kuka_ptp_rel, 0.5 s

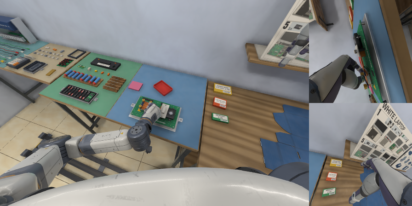R joints 135 82 -99 120 -106 115 -103, 410 -449 367, 0 0 -100, 62 -79 0, 96, tips 15 -12 123, 21 106 124, 4 106 125, -13 107 122, -28 104 102. L joints 37 25 -82 127 -22 -81 0, 451 1 55, 80 33 -50, -38 92 0, 0, tips 15 -39 123, 16 -61 125, 7 -45 62, -10 -42 56, -22 -42 51. Torso joints 679. Base. Head -5 54. Camera 122 -5 561, 59 -5 -81, -9 -100 0

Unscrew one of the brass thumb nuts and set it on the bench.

R: PTP_REL {A1 0.06, A2 -0.21, A3 0.05, A4 0.00, A5 0.12, A6 0.14, A7 0.15}
L: PTP_REL {A1 -2.39, A2 -10.94, A3 1.65, A4 -8.15, A5 -8.02, A6 -16.01, A7 3.18}
SET_base({forward -0.1, left -0.3, turn_left -0.04})
